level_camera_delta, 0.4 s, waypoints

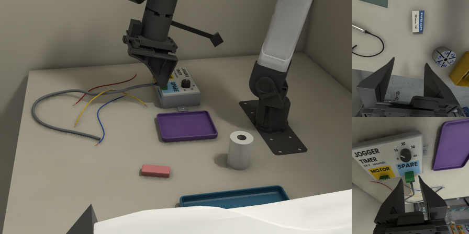R -18 404 781, -25 97 -8, 26 -1 -97, 39. L 11 345 40, 3 100 0, 24 -1 -97, 75. Camera 1310, 2 54 84, 100 -3 0

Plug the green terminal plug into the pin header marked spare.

R500498500500500500516 L500500500
